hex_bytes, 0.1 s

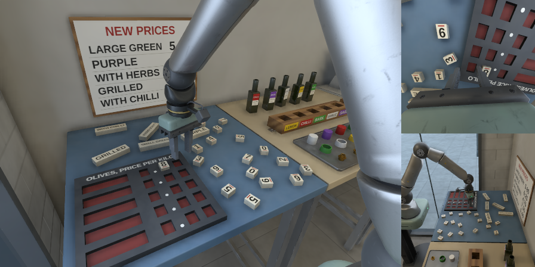R -46 355 507, 0 100 0, -70 0 -71, 39. Base. Camera 413, 1 50 86, 100 -2 0

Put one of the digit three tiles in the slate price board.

86975F81F7FE8016D5A56800800800
